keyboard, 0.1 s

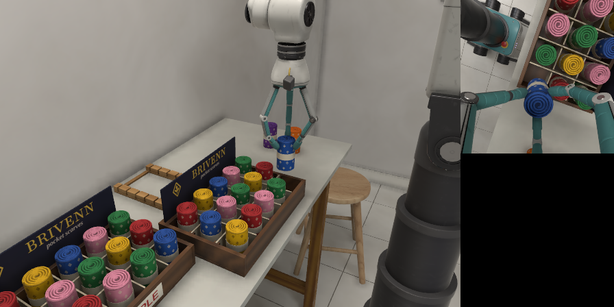R 127 375 778, 1 100 0, -76 0 65, 38, tips 0 -23 199, 22 13 200, -24 14 199. Base. Camera 531, -1 46 89, 100 2 0

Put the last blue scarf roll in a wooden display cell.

> a1 f5 s1 x15
